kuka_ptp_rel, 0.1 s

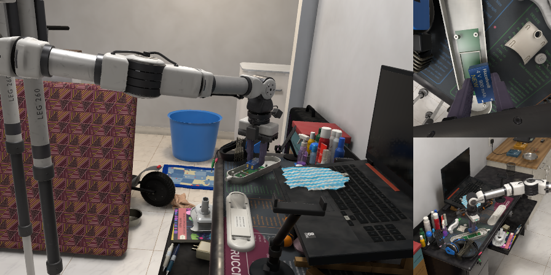R joints -48 83 -91 39 -94 81 -15, 511 655 61, -1 6 -100, 98 19 0, 29. Torso joints 643. Camera 1119 -140 438, -69 66 -31, 68 73 6

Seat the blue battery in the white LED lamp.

PTP_REL {A1 -0.95, A2 0.02, A3 0.03, A4 -0.89, A5 -0.01, A6 -0.02, A7 2.11}
GRIP(0.0)
